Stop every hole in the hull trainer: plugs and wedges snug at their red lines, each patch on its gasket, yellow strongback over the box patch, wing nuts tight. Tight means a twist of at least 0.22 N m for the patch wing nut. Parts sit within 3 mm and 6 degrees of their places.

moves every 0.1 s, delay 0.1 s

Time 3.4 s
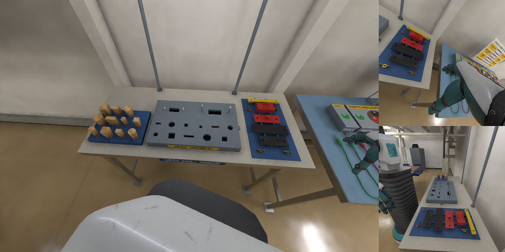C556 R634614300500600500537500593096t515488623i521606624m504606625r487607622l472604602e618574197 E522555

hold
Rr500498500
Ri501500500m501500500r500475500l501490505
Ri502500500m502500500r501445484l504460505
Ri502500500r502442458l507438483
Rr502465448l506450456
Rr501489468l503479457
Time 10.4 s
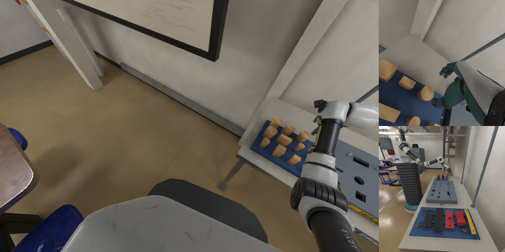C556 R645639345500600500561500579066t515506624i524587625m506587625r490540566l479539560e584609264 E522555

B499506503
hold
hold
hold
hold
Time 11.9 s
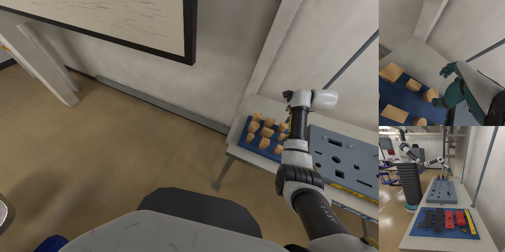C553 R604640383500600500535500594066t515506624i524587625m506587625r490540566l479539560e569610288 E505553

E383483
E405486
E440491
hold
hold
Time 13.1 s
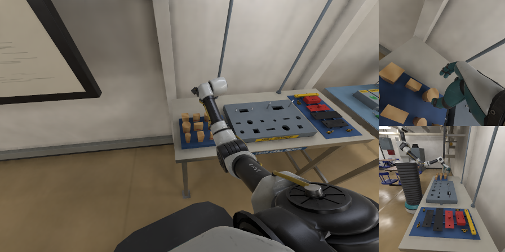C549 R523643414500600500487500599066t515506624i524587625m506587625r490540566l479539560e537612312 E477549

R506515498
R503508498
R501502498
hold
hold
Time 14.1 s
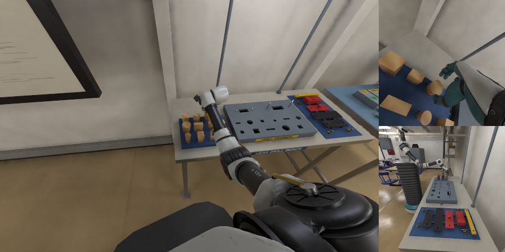C549 R526649410500600500489500599052t516515624i523582625m506582625r490540565l478539559e539616308 E477549

Ri500502500
Rm500504501
hold
R500502498
R500507498
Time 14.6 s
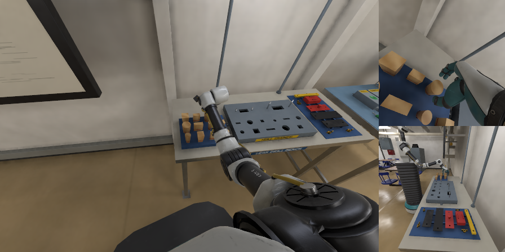C549 R526649410500600501489499599056t515511624i523582625m506583625r490540566l479539560e539616307 E477549

R500513499
R499515499
R499512499
hold
R500499498500500500500
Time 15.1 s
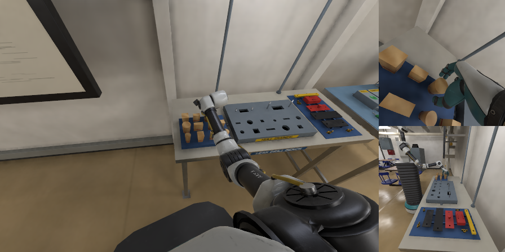C549 R526656410500600500489500599057t515511624i523582625m506583625r490540566l479539560e538617307 E477549

R500498498
hold
Rt500506500i500495500m500495500
hold
Ri500495500m500495500
Rt500504500i500495500m500495500
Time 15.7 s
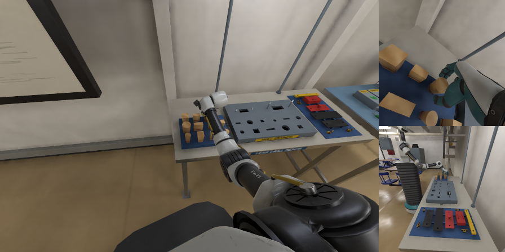C549 R526656410500600500489500599048t515516624i523578625m506579625r490540566l479539560e539616307 E477549

Rt500504500i500495500m500495500
Ri500495500m500495500
Rt500504500i500495500m500495500
Rt500499500i500495500m500499500
Rt501504500i500499500m500498499
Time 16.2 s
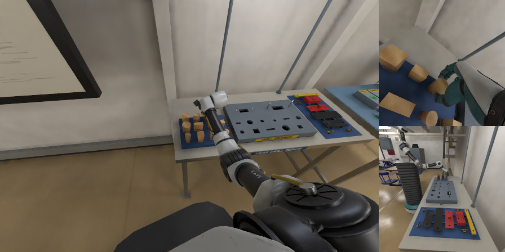C549 R526656410500600500489500599038t515519624i523572625m506573626r490540566l479539560e539616307 E477549

Rt501511498i500497499m500495498r500500498l500500498
Rt502518496i499494498m500492497r500500497
Rt501517496i499493498r500500497l501500497
Rt501517496i499491498m500491497r500500497
Rr500500497l501500497
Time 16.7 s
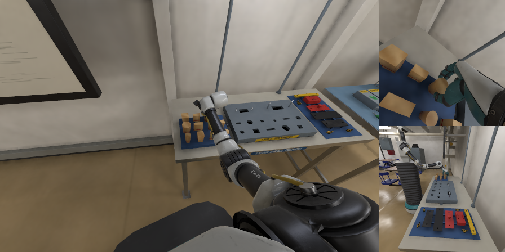C549 R526656410500600500489500599036t515521624i524571625m506572625r490540563l479539557e539617307 E477549

Rr500500497
Rr500500497l500500498
Rr500501497l500500498
hold
R499488499t500517497m500491498r500501498l500501498
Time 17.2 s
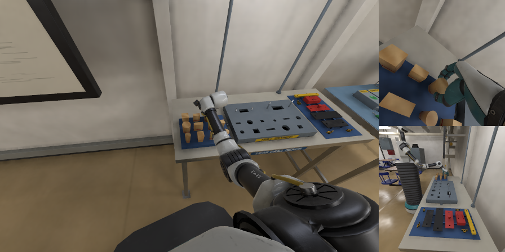C549 R526656410500600500489500599036t515521624i524571625m506572625r490541558l479539553e539617307 E477549

R499474499
R502458499
R507448498r499501499l500501499
R522449496
R542462494
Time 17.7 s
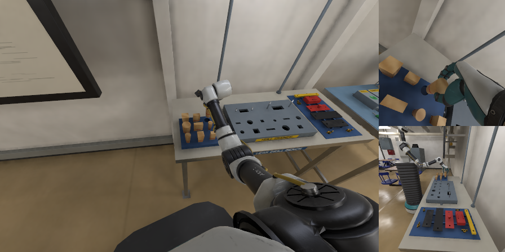C549 R530637410500600501489499599036t515521624i524571625m506572625r490542556l478541551e543614310 E477549

R557478493
R564490493
R565496492
R565497492
R564498492
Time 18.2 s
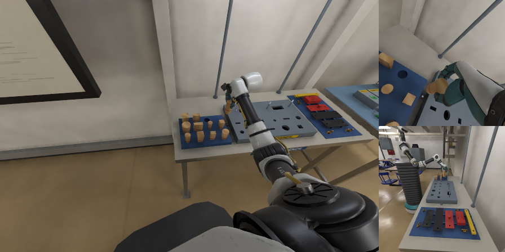C549 R561632407500600500489500599036t515521624i524571625m506572625r490542556l478541551e572607306 E477549

R564499492
R559506493
R553515493
R536522495
R518524497
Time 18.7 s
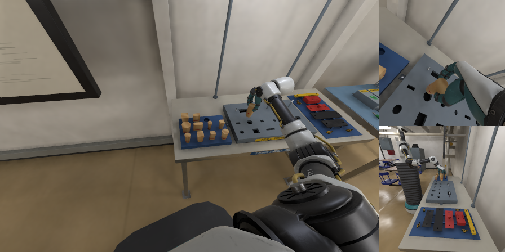C549 R589638404500600500489500599036t514521624i524571625m506572625r490542556l478541551e590598300 E477549

R504518498t502517496r500501499l500501500
hold
hold
hold
R499498499
Rt502521495i499490498m500489497
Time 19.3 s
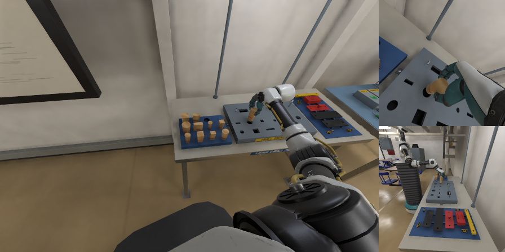C549 R591643404500600500489500599036t515521624i524571625m506572625r490543556l478542551e589599300 E477549

R498500495499500498500t502525494i498488498m500487496
R498502492498500497500t502525493i498488497
R498503494
R499505497
R499509499
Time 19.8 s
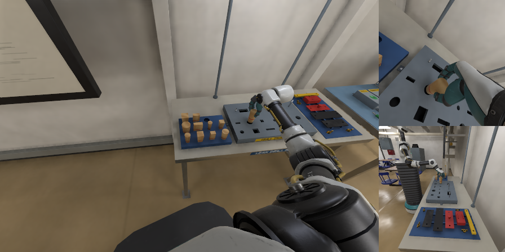C549 R590645402502600498489502599035t515521624i524571625m507572625r490543556l478542551e589600299 E477549

R499514499
R499520499
R499522499
R499515498
hold
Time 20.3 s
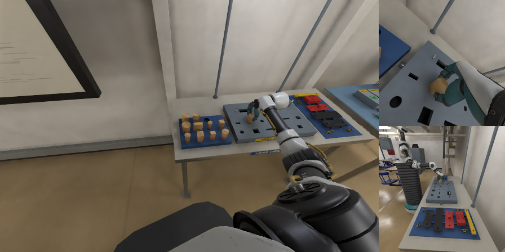C549 R590654402502600498489502599035t515521624i523570625m507572625r490543556l478542551e585604299 E477549

hold
hold
R499497499
R499495499
hold
hold
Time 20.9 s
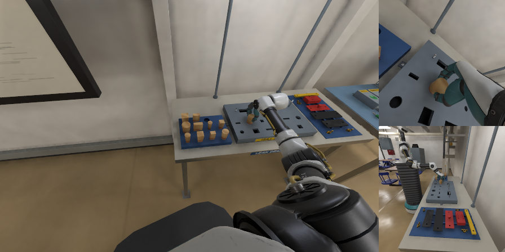C549 R590654402502600498489502599035t515521624i523571625m507572625r490543556l478542551e585604299 E477549

R499497498t501513497i499494499m500493498
R499498498t500501500i500499500m500499500
Rt500498500i500502500m500502500
Rt500496500i500504500m500504500
Rt500491500i500510500m500510500r500499502l500499501
Rt500490500i500511500m500510500r500497503l501498505
Rt500494500i500507500r500498506l500499503
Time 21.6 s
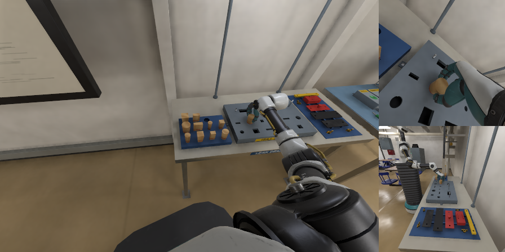C549 R590654402502600498489502599051t515514624i524579625m507580626r490542557l478541552e585604299 E477549

Rm500502499r500499504l501499505
Rl501499504
R497491499t500506500i500498500m500498500r500500505l501499504
R493479498t501514499i500494500m500494500r500500502l500500501
R479474496t500504500i500498500m500498500r500500503l500500501
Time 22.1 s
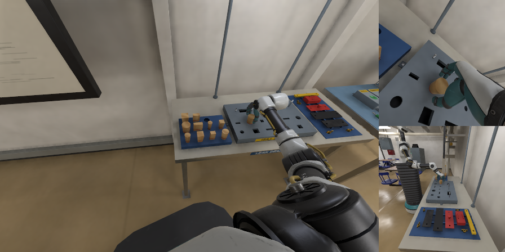C549 R590652402502600498489502599054t515513624i524582625m507583625r490540564l479539559e587603298 E477549

R458481491t501512499i499493500m499493499r500500499l500500499
R440491489500500501500t500495500i500501500m499500500r500500502l501500501
R433496488501500501500i500501500m500501500
R433499488501500501500
R438501489
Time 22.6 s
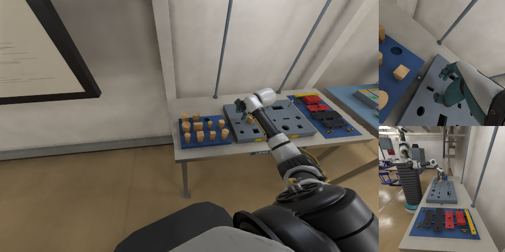C549 R565646398502600500489500599049t515516624i523579625m506579625r490540566l479539559e577613295 E477549

R448504491500500501500
R463508493
R479508496
R492505498
hold
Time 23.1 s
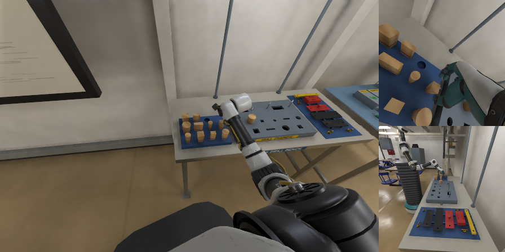C549 R545649394501600500489500599050t515514624i523579625m506580625r490540566l479539560e564621294 E477549

hold
hold
R499503497t500505500i500495500m500495500
R499509495500500501500
R500514496t500505500i500495500m500496500
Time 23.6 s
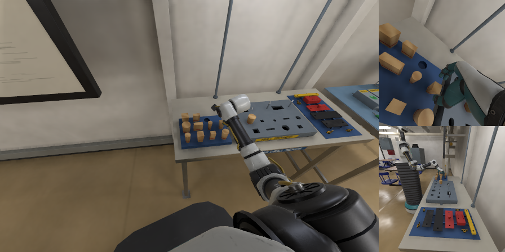C549 R545651394501600500489500599045t515516624i523577625m506577625r490540566l479539560e564621293 E477549

R500514498t500504500i500495500m500496500
R500509499i500495500m500496500
Rt499503500i500495500m500496500
Rt499503500i500495500m500496500
Rt500503500i500495500m500496500
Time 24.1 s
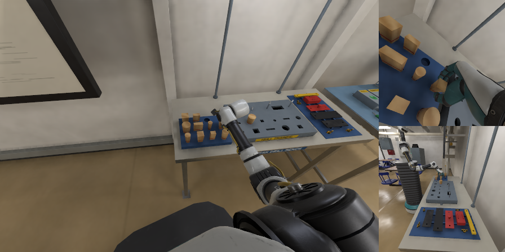C549 R545656394500600500489500599033t515522624i523569625m506571625r490540566l479539560e563622292 E477549

Rt500503500i500495500m500496500
Rt500503500i500495500m500496500
Rt500503501i500494500m500496501
Rt500499500i500500499m500496500
Ri500500499m500495500
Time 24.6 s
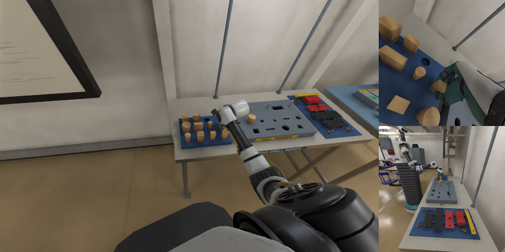C549 R545656394500600500489500599025t515524625i524563626m506565626r490540566l479539560e563622292 E477549

R499499499t500503499i500497499m500499499
Rt501511498i499494499m500498499r500500499l500500499
Rt501518497i499492499m500495498r500500497l500500497
R499496499t502520495i499490497m500492497
R499485499r500500497l501500497
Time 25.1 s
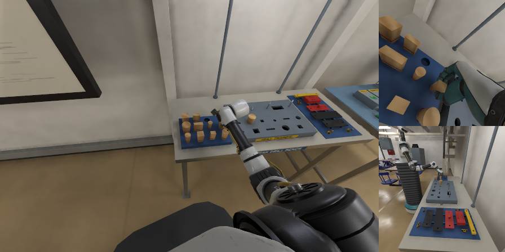C549 R545656394500600500489500599022t515526624i524563626m507564625r490540564l479539558e563622292 E477549

R500471499i498489496r500500497
R500456499r500500497l501501498
R503448499r500500497l500500498
R517450502
R534459505500500500500r500501497l500500498
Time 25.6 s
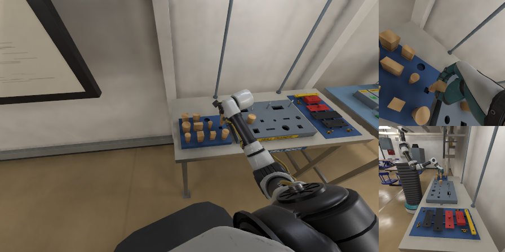C549 R547638394500600500489500599022t515526624i524562626m507563625r490540560l479540554e570616297 E477549

R549474507
R557487507
R560495508r500501499l500501499
R559497508
R559497509
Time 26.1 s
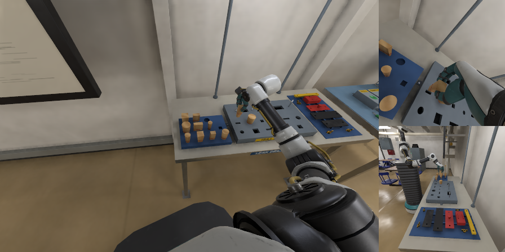C549 R573629398500600500489500599022t515526624i524562626m507563625r490541557l479541552e593598297 E477549

R559498509r499501499l500501499
R559501509
R557506508
R548516506
R534526504
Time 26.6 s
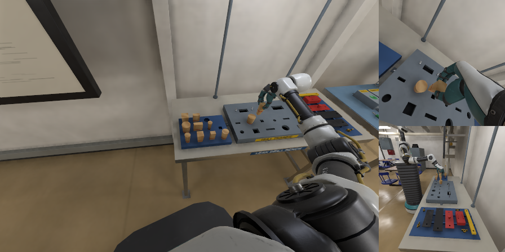C549 R603631403499600500489500599022t515526624i524562626m507563625r490542556l478542551e596589300 E477549

R517529502
R504524500
R499513498
R498504497
hold
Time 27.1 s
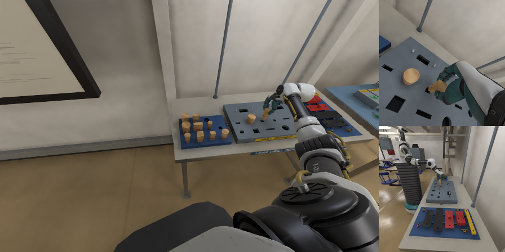C549 R611643404499600500489500599022t515526624i524562626m507563625r490542556l478542551e591592303 E477549

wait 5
R498498498
hold
hold
hold
R499502501496502499500t504525492i497485495m499488495r500501500
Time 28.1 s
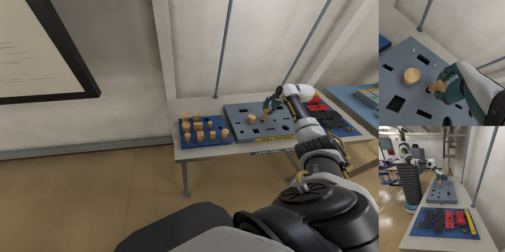C549 R610643404500600500489500599022t515526624i524562626m507563625r490542556l478542551e591592303 E477549

R498506503493503498500t504528491i497483494m499487494
R496510503494502498500t504528490
R497514500r500501499
R498521498
R499525497
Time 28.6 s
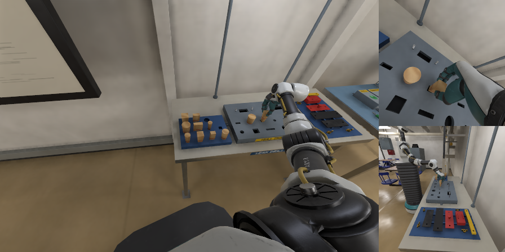C549 R610649405502600493492508599021t515526624i524562626m507563625r490543556l478542551e582593311 E477549

R498517497
hold
R499503497500500500500
R499503497
hold
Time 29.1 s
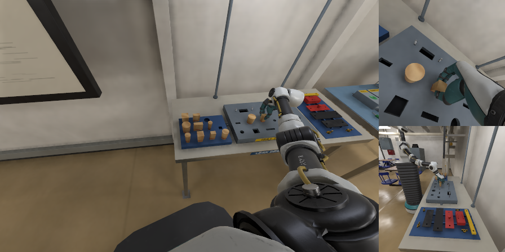C549 R610654406502600494492507599021t515526624i524561625m507562625r490543556l478542551e580593314 E477549

R499501497
R499497497
R499495497
hold
hold
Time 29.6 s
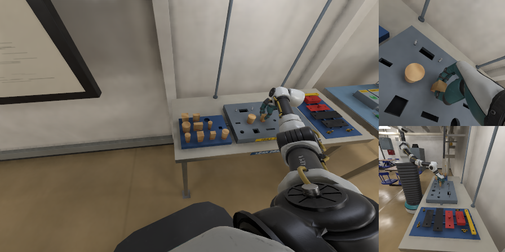C549 R610654405501600493492507599021t515526624i524561626m507562625r490543556l478542551e580593312 E477549

R499497497t503522494i498488496m499491497
R499499497t501508499i499496499m500497499
Rt500499500i500501500m500501500
Rt500497500i500503500m500503500
Rt500495500i500505500m500505500
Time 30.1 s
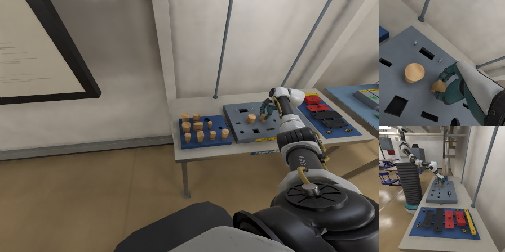C549 R610654406502600493492507599024t515524625i524563626m507564625r490543556l478542551e580593312 E477549

Rt500490499i500514499m500512499r500498504l501498502
Rt500494500i500512500m499510500r500499503l500499503
Rt500498500i500507500r500498507l500498506
Ri500501500r500499504l500500504
Rr500500504l500500502
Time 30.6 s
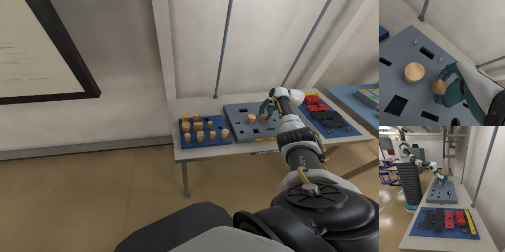C549 R610654405502600493492507599044t515517624i524576626m506576625r490541561l478540556e580593312 E477549

Rt500501500r500500502l501500502
R498497497r500500502
Rr500500502
Rr500500502l500500501
R499497497r500499501
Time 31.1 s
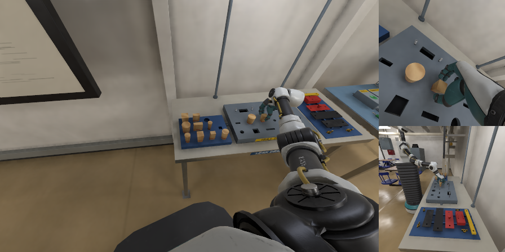C549 R610654405502600493492507599043t515518624i524576625m506576625r490540566l478540559e580593312 E477549

Rl500499501
hold
R497490497
R495478496
R486473492
R473480487501500500500
R462489483
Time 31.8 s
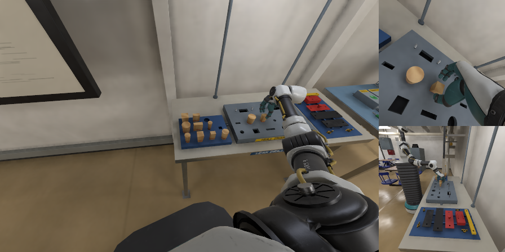C549 R606647404502600493492507599043t515518624i524576625m506576625r490540566l478539560e588596303 E477549

R454494481501499501500
R445496479501499501500
R439499476501499501500
R436499475501499501500
R436499475502499501500
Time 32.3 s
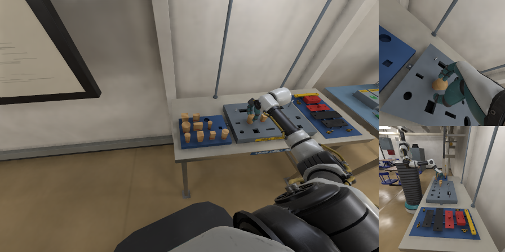C549 R580645393502600496491505599043t515518624i524576625m506576625r490540566l478539560e593603290 E477549

R437499476502499501500
R436499476501498501500
R436499476
R438499477501499501500
R441501478
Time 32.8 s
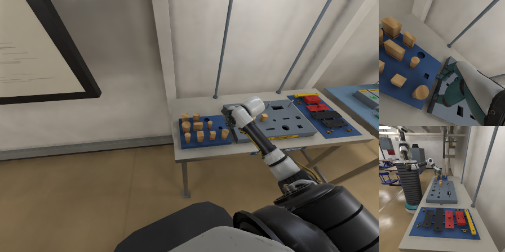C549 R548645381501600498489502599043t515518624i524576625m506576625r490540566l478539560e574621284 E477549

R451505481501499500500
R466509487
R481508492
R493504497
hold
